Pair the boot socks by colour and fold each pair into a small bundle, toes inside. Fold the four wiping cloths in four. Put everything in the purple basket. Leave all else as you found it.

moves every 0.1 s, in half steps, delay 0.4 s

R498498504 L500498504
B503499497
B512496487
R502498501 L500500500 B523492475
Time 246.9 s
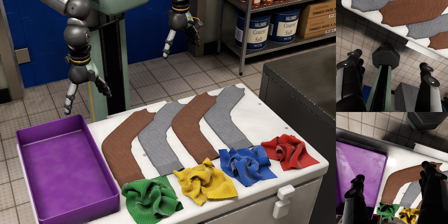C537 R433697528500600499571500571126t500425645i523574647m500574647r477574647e375601570 L509685597499600500430499429126t500576645i523426647m500426647r477426647e530584667

B533488464
B541485456
B547483449
B551482445
B549482446
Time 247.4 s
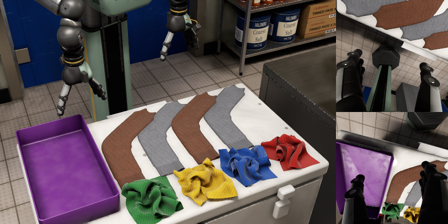C537 R427696523500600499574500567126t500425645i523574647m500574647r477574647e373601568 L507685588499600499426499433126t500576645i523426647m500426647r477426647e531584658

B545483451
B540485456
B531489465
B522493475
B510497488
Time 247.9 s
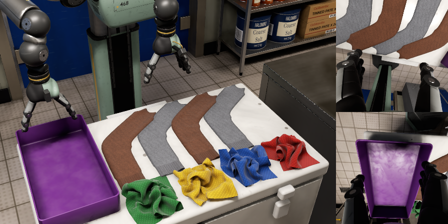C537 R405697502500600500586500551126t500425645i523574647m500574647r477574647e360601558 L495685550499600500415499448126t500576645i523426647m500426647r477426647e533584617

hold
hold
hold
hold
hold
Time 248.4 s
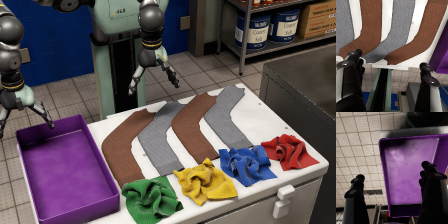C537 R391697494500600500590500543126t500425645i523574647m500574647r477574647e351601554 L486685533499600500410499457126t500576645i523426647m500426647r477426647e530584593

hold
hold
hold
hold
hold
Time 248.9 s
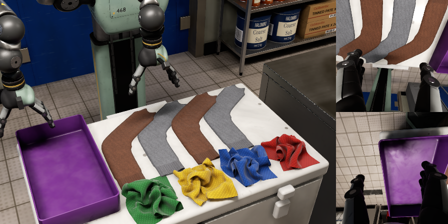C537 R392697495500600500590500543126t500425645i523574647m500574647r477574647e352601554 L487685534499600500410499456126t500576645i523426647m500426647r477426647e530584593

E512504
E536513
E561522
E571526
E557521
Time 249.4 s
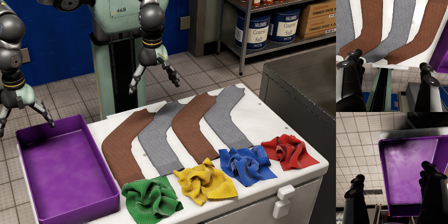C537 R392697495500600499590500543126t500425645i523574647m500574647r477574647e352601554 L487685534499600500410499457126t500576645i523426647m500426647r477426647e530584593

hold
hold
hold
hold
hold
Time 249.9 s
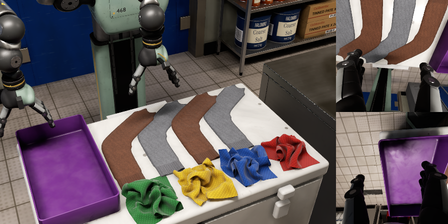C537 R392697495500600499590500543126t500425645i523574647m500574647r477574647e352601554 L487685534499600500410499457126t500576645i523426647m500426647r477426647e530584593

hold
R501496503 L500500504500502500500
R506492500t500503500i500496500m500496500r500496500 L499508508500508500500t500496500i500504500m500504500r500504500
R509488499t500507500i500493500m500493500r500493500 L495516513500516500500t500493500i500508500m500508500r500508500
R511486498t500510500i500490500m500490500r500490500 L494520515500518500500t500490500i500510500m500510500r500510500
R511486498t500511500i500490500m500490500r500490500 L494520515500518500500t500489500i500510500m500510500r500510500
R511484498t500509500i500490500m500490500r500490500 L494520515500520500500t500491500i500510500m500510500r500510500
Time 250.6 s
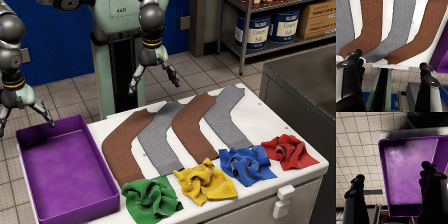C537 R392697495500600500590500543126t500425645i523574647m500574647r477574647e352601554 L487685534499600500410499457126t500576645i523426647m500426647r477426647e530584593

R511484498t500507499i500489499m500489499r500489499 L492520514500520500500t500492500i500511500m500511500r500511500
R511486498t500506499i500489499m500489499r500489499 L494520515500520500500t500494500i500511500m500511500r500511500
R511486498t500506500i500489500m500489500r500489500 L494522515500520500500t500494500i500511500m500511500r500511500
R511486498t500507500i500490500m500490500r500490500 L494520515498520499500t500493500i500511500m500511500r500511500
R511486498t500508499i500489500m500489500r500489500 L494520517500520500500t500492499i500511500m500511500r500511500
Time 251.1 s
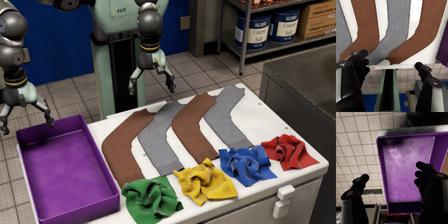C537 R395693493500600499590500543103t500438646i523559647m500559647r477559647e355598553 L485691537499600500403500474103t500562646i523441647m500441647r477441647e529585592

R511486498t500509500i500488500m500488500r500488500 L494520515500518500500t500491499i500511500m500511500r500511500
R511484498t500510500i500488500m500488500r500488500 L492520514499518502500t500491500i500512500m500512500r500512500
R511484498t500510500i500488500m500488500r500488500 L494520515500520500500t500490500i500512500m500512500r500512500
R511486498t500510500i500495500m500495500r500495500 L494520515500520500500t500490500i500505500m500505500r500505500
R511486498t500510500i500495500m500495500r500495500 L494520515500520500500t500490500i500505500m500505500r500505500
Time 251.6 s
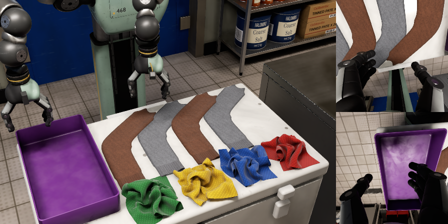C537 R397690492500600500590500543078t500447645i523543646m500543646r477543646e357596552 L483697541500600501400500492078t500553645i523458647m500458647r477458647e528587590

R511486498t500510500i500496500m500496500r500496500 L494520515500518500500t500490500i500504500m500504500r500504500
R511486498t500511500 L494520515500518500500t500489500
R511486498t500503500 L492520514500520500500t500497499i500503499m500503499r500503499
R511484498t500513497i500492499m500492499r500492499 L492520514500520500500t500487497i500508498m500508498r500508498
R511484498t500502500i500500501m500500501r500500501 L494520515498518499500t500498500i500500499m500500499r500500499e499514491
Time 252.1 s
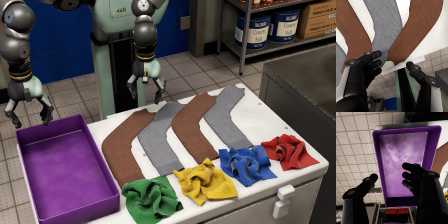C537 R400687491500600499590500543053t500460645i523531647m500531647r477531647e360594551 L481703544500600501401500510054t500540645i523469647m500469647r477469647e527588589

R511486498t500503500i500499500m500499500r500499500 L494520515497518501500t500498500i500500501m500500501r500500501e507522488
R511486498i500503500m500503500r500503500 L494520515500520500500t500500501i500496501m500496501r500496501e502520488
R511486498i500502500m500502500r500502500 L495520513500520500500
R511486500 L492520514500520500500i500499500m500499500r500499500
R511484500 L492520516500520500500e498520489
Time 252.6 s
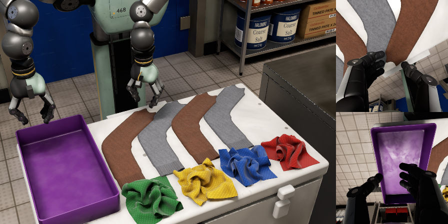C537 R403683489500600499590500543037t500470644i523525647m500525647r477525647e363591550 L479709547500600500404500528037t500530644i523475646m500475646r477475646e526591587

R510484497 L494520515500518500500e508528486
R511486498 L495520513500518500500e502524488
R511488498 L497520514500518500500
R506490500 L496512509500512500500
hold
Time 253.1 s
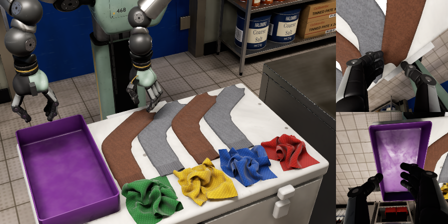C537 R406680488500600499590500543040t500470645i523527647m500527647r477527647e365590550 L477714550500600500410500544040t500530645i523472647m500472647r477472647e525594585

hold
hold
hold
hold
R502498505 L502496505
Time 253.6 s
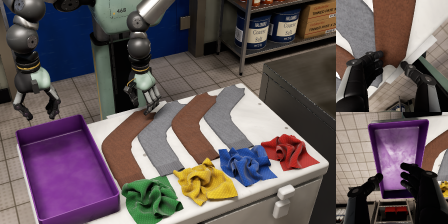C537 R408678487500600500590500543040t500470645i523528647m500528647r477528647e367589549 L476718552500600500416500554040t500529645i523472647m500472647r477472647e525598583

R502496507
hold
hold
R501498503
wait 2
R497496503500502500500
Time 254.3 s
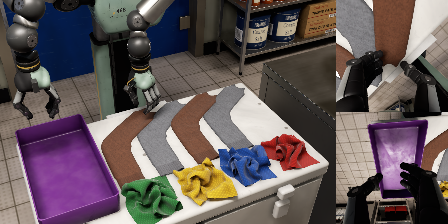C537 R408678488500600499590500543040t500470645i523528647m500528647r477528647e367589550 L476718552500600500416500554040t500529645i523472647m500472647r477472647e525597584

R493496502
R487494499499504497500
R481494499498504495500
R473492498498506493500
R468492499498508493500e476506512
R467494498497508492500e473506515
R462496498495508490500e468512517
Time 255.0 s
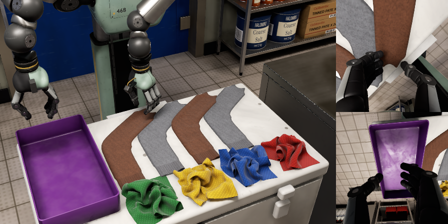C537 R406677487502600499591499541040t500470645i523528647m500528647r477528647e365589551 L476718552500600500416500554040t500529645i523472647m500472647r477472647e525597584

R458498499496510488500e462518522
R457500501497510486500e460524521
R459504501498510484500e459526523
R461508502498510484500e459532523
R463514503496510481500e457538522
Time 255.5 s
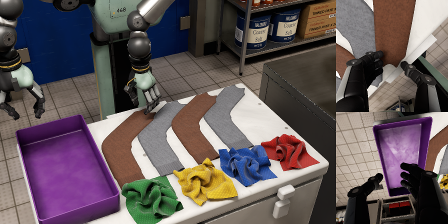C537 R396676486510599496593492535040t500470645i523528647m500528647r477528647e355592556 L476718552500600500416500554040t500529645i523472647m500472647r477472647e525597584

R466520504497508480500e457546522
R474526507498508478500e460550521
R483532506499506476500
R494536504499504476500
R507544505499504474500
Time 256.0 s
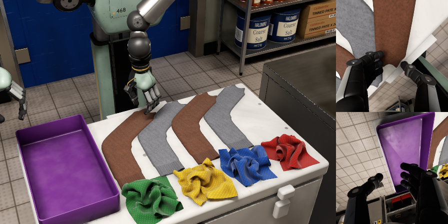C537 R386679485526596492594477526040t500470645i523528647m500528647r477528647e343602563 L476718552500600500416500554040t500529645i523472647m500472647r477472647e525597584

R522546504498500471500e476576506
R537548504498498471500e485574501
R552546503497494473500e495578492
R570546501498492471500e503586482
R586542499498488471500e513586473
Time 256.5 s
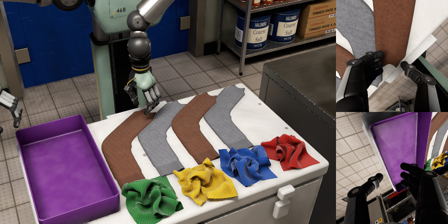C537 R383688486545589490588458523040t500470645i523528647m500528647r477528647e335617567 L476718552500600500416500554040t500529645i523472647m500472647r477472647e525597584

R603536499496486471500
R621526497496482473500
R632520502495480474500e545576451
R645506502492476476500e555560446
R647496508493476478500e563550443
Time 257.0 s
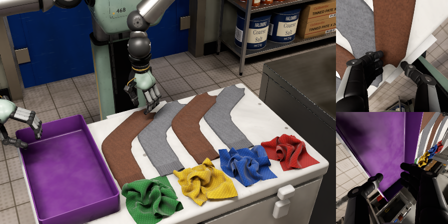C537 R402702485569572494570435530040t500470645i523528647m500528647r477528647e335642562 L476718552500600500416500554040t500529645i523472647m500472647r477472647e525597584

R644494515498476482500e570538441
R639496524502476488500e575522439
R633498534508478495500e579512438
R622502540515480501500t500501500e582502442
R606504541516482508500e582486444
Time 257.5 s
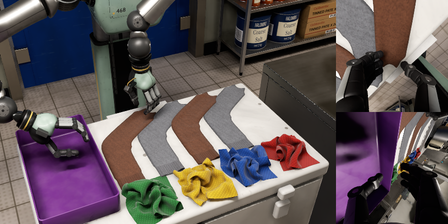C537 R436705485583555505548424544040t500470645i523528647m500528647r477528647e346656551 L476718552500600500416500554040t500529645i523472647m500472647r477472647e525597584

R596502541514482514500e585476447
R586500539511482517500e585468451
R576498536507484520500e584456455
R564494529504486523500e583450463
R555490523501486526500e585442469
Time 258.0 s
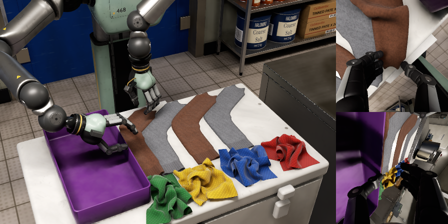C537 R470706493581551527537418545039t500470645i523528647m500528647r477528647e367658536 L476718552500600500416500554040t500529645i523472647m500472647r477472647e525597584

R541492516496490526500e576440476
R528492506493494529500e572440485
R514494497492496531500e573434488
R499500487489500534500e565434493
R483500476484504537500e556438500
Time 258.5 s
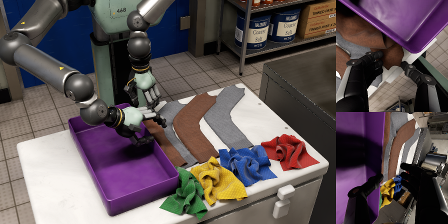C537 R489706501565564542545423546039t500471645i523528647m500528647r477528647e389646525 L476718552500600500416500554040t500529645i523472647m500472647r477472647e525597584

R470500471484508537500e548444503
R466494466483510534500e545446507
R462488460481512531500e541446510
R462482460482512530500e539454511
R462476460481512527500e536456512
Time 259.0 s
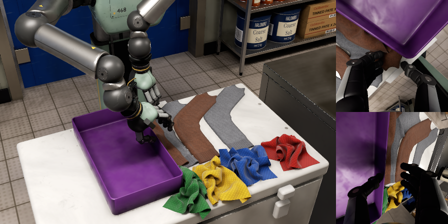C537 R491705498541584536565445552039t500470645i523528647m500528647r477528647e405629523 L476718552500600500416500554040t500529645i523472647m500472647r477472647e525597584

R463474462482510525500e534460513
R464474465483510521500e530466512
R469472469485510518500e525470512
R470472471485510516500e524474511
R476474478489508513500e522480511
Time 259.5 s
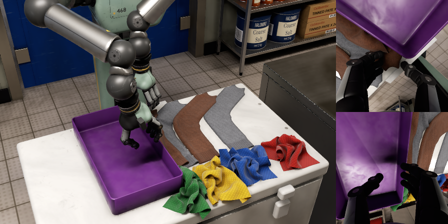C537 R480702486519597518582475550039t500470645i523528647m500528647r477528647e413615525 L476718552500600500416500554040t500529645i523472647m500472647r477472647e525597584

R480478484490506509500
R487484489493504508500
R491488495495502507500
hold
R499496502
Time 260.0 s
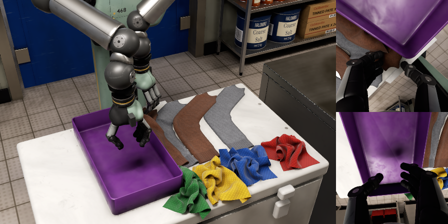C537 R471696477504600504589495545039t500470645i523528647m500528647r477528647e418606528 L476718552500600500416500554040t500529645i523472647m500472647r477472647e525597584

hold
hold
hold
R478502507 L507460505
R457504511 L512422509
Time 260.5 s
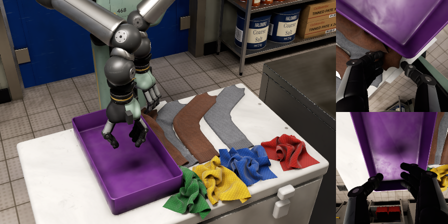C537 R469693475500600500590500543039t500470645i523528647m500528647r477528647e419604529 L476718552500600500416500554040t500529645i523472647m500472647r477472647e525597584

R452504514 L515420510500496500500
R459504512 L517442511500490500500
R469506509 L520464510500480500500
R473506509 L522478509500470500500
R475504510 L522482509500464500500
R474504511 L524482511500464500500
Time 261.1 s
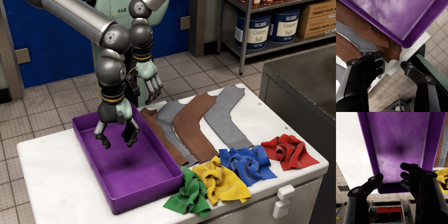C537 R461694476500600500590500543039t500470645i523528647m500528647r477528647e409604529 L478705554500600500415500552040t500529645i523472647m500472647r477472647e530588590

R473504513 L524484511500464500500
R474504511 L525484512500464500500
R477504510e482498502 L528486511500462500500
R479504511e484498502 L530488512500464500500
R479504511e484500502 L532490512500464500500
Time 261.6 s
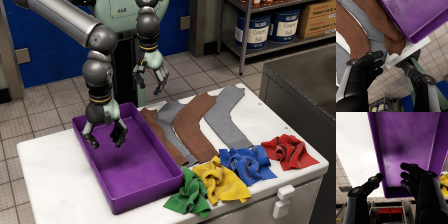C537 R454696478500600500590500543039t500470645i523528647m500528647r477528647e402604529 L484699555500600500404500528040t500529645i523472647m500472647r477472647e536587593

R479504509 L532490512498464499500
R481504510 L532488510498462499500
R483506511 L532490512500464500500
R486504509 L532494512500464500500e525500514
R487504506 L534494513500464500500
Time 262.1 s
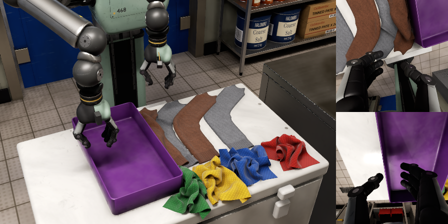C537 R447698480500600500590500543039t500470645i523528647m500528647r477528647e396603530 L491696558500600500400500495040t500529645i523472647m500472647r477472647e544586596

R487504506 L535494514500464500500
R491506507 L535496514500464500500
R493506506 L534496513500464500500
R495506507 L535496514500464500500
R496506505 L535498514500464500500
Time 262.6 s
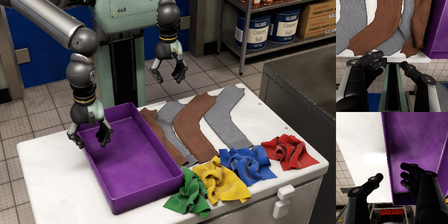C537 R443700481500600500590500543039t500470645i523528647m500528647r477528647e391604530 L500694560500600500408500460040t500529645i523472647m500472647r477472647e553586601

R499506504 L535498514500464500500
R501506503e498520493 L535498516501464498500
R501506503 L535498516499464497500
R499508502 L535500514498464499500e526504523
R501508503 L537500514500464500500e526504523
